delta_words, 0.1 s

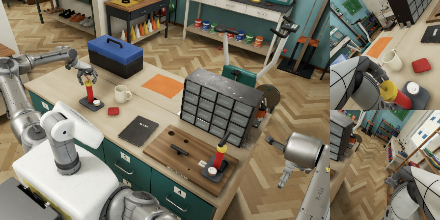R 453 662 494, 0 100 0, 81 0 58, 104, tips 9 -10 133, 25 112 135, 7 113 135, -11 113 131. L -421 859 1268, -1 100 -1, -88 -1 -47, 51, tips 13 -17 134, 26 -84 135, 7 -84 135, -11 -44 70. Base. Camera 1026, 4 64 77, 100 -6 0

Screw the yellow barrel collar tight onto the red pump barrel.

R right 1 down 1 away 1 L right 1 ccw 20 open 1t500500500i500500500m500500500r500500501 B500500500
